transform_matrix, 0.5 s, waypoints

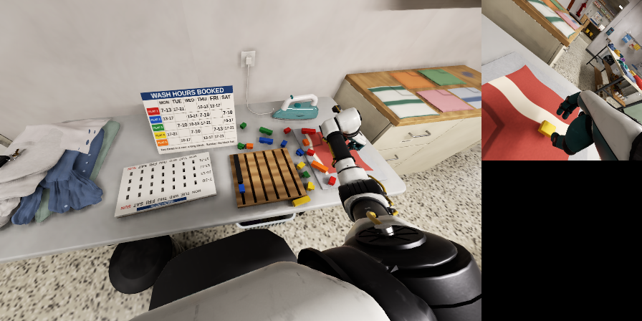R 414 -663 829, 0 0 -100, -16 -99 0, 34, tips 15 22 124, 24 71 125, 6 71 125, -10 40 67, -21 39 60. Base. Head -17 52. Camera 82 -28 1419, 56 -18 -81, -30 -95 1
matrix: 0.988 -0.157 0.000 0.414 -0.157 -0.988 0.001 -0.663 0.000 -0.001 -1.000 0.829; gripper: 0.034; thumb: 0.015 0.022 0.124; index: 0.024 0.071 0.125; middle: 0.006 0.071 0.125; ring: -0.010 0.040 0.067; little: -0.021 0.039 0.060
base: 0.000 0.000 0.000
head: -0.302 0.902

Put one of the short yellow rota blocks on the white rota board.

matrix: 0.988 -0.156 -0.003 0.416 -0.156 -0.988 0.002 -0.661 -0.003 -0.002 -1.000 0.783; thumb: 0.015 0.023 0.124
head: -0.300 0.899
